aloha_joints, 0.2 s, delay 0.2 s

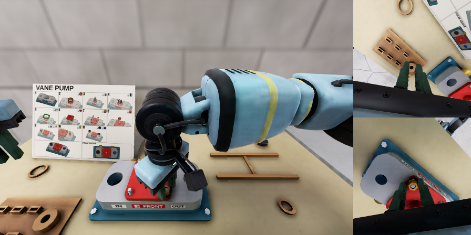R joints 144 10 -95 104 -71 85 40, 413 24 102, 0 0 -100, -79 61 0, 26. L joints 148 70 -87 109 106 -111 -108, 441 386 185, 1 0 -100, 50 -87 0, 14. Torso joints 304. Base. Camera 235 0 409, 86 0 -51, 0 -100 0
[2.575, 1.224, -1.526, 1.901, 1.855, -1.929, -1.888, 0.13, 2.505, 0.183, -1.651, 1.816, -1.241, 1.477, 0.692, 0.24, 0.304, 0.000, 0.000, 0.000]

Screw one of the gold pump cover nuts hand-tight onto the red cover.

[2.579, 1.222, -1.523, 1.899, 1.857, -1.933, -1.888, 0.13, 2.444, 0.184, -1.581, 1.816, -1.289, 1.545, -0.151, 0.24, 0.303, 0.000, 0.000, 0.000]
